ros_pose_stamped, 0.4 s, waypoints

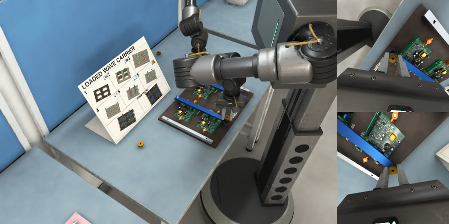R 326 -279 63, 0 0 -100, 94 33 0, 23. L 216 12 64, 0 0 -100, 98 -18 0, 22. Base. Camera 476 909 1049, 0 -69 -73, -100 1 -1
right_pose: {position: {x: 0.3256, y: -0.2787, z: 0.0635}, orientation: {x: 0.580, y: 0.815, z: -0.001, w: 0.002}}
right_gripper: {position: 0.0232}
left_pose: {position: {x: 0.2164, y: 0.0120, z: 0.0638}, orientation: {x: -0.766, y: -0.642, z: 0.002, w: 0.002}}
left_gripper: {position: 0.0223}
base: {forward: 0.0000, left: 0.0000, turn_left: 0.000}

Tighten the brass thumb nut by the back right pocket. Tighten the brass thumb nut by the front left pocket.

right_pose: {position: {x: 0.3260, y: -0.2787, z: 0.0644}, orientation: {x: 0.900, y: 0.436, z: -0.002, w: 0.001}}
right_gripper: {position: 0.0000}
left_pose: {position: {x: 0.2167, y: 0.0117, z: 0.0644}, orientation: {x: -0.981, y: -0.195, z: 0.001, w: 0.003}}
left_gripper: {position: 0.0004}
